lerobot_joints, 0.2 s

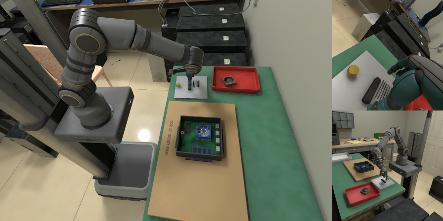R joints 5 29 18 96 35 52 -97, 474 182 50, -1 0 -100, 6 100 0, 47, tips 13 -2 104, 12 80 105, 5 36 62. Torso joints 511. Base. Camera 474 -395 574, -15 60 -79, 99 10 -11
{"j1.pos": 4.7, "j2.pos": 29.3, "j3.pos": 18.5, "j4.pos": 96.3, "j5.pos": 34.9, "j6.pos": 51.6, "j7.pos": -96.7, "grip.pos": 58, "thumb_x.pos": 12.6, "thumb_y.pos": -1.7, "thumb_z.pos": 104.4, "index_x.pos": 12.4, "index_y.pos": 79.6, "index_z.pos": 104.9, "middle_x.pos": 5.3, "middle_y.pos": 36.2, "middle_z.pos": 62.0, "t1.pos": 510.7, "forward.pos": 0.0, "left.pos": 0.0, "turn_left.pos": 0.0}

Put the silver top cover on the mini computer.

{"j1.pos": 4.8, "j2.pos": 30.9, "j3.pos": 18.6, "j4.pos": 96.5, "j5.pos": 34.9, "j6.pos": 50.5, "j7.pos": -98.4, "grip.pos": 58, "thumb_x.pos": 12.7, "thumb_y.pos": -1.0, "thumb_z.pos": 104.5, "index_x.pos": 12.4, "index_y.pos": 79.8, "index_z.pos": 104.9, "middle_x.pos": 5.4, "middle_y.pos": 36.2, "middle_z.pos": 62.1, "t1.pos": 510.7, "forward.pos": 0.0, "left.pos": 0.1, "turn_left.pos": 0.0}
